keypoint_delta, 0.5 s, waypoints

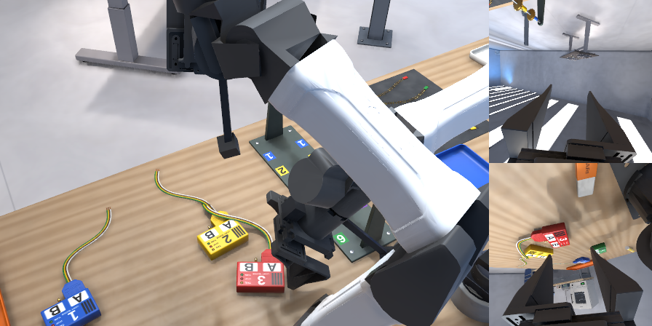R 70 677 467, -61 79 -5, 3 -4 -100, 68. L -47 376 594, -12 34 93, -99 -10 -9, 63. Camera 757, 0 70 72, 100 1 0

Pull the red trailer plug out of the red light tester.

R492503501495498494498496494 L499499501504498503504500499
